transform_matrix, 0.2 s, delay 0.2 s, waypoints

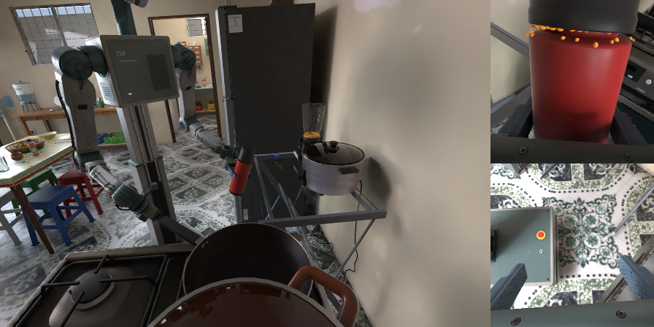R 358 -174 816, 1 53 -85, 100 3 3, 110. L 443 234 879, 89 -35 -28, -28 -92 25, 73. Camera 1173 -497 1422, -63 65 -42, 74 67 -6
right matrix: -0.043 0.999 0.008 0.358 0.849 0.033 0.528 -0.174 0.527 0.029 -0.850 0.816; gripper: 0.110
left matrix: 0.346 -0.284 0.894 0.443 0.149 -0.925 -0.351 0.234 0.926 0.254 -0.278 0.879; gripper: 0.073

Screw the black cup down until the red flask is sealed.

right matrix: -0.053 0.999 0.012 0.358 0.849 0.039 0.526 -0.175 0.525 0.038 -0.850 0.816
left matrix: 0.219 0.160 0.963 0.457 0.141 -0.981 0.131 0.351 0.965 0.107 -0.237 0.920; gripper: 0.064
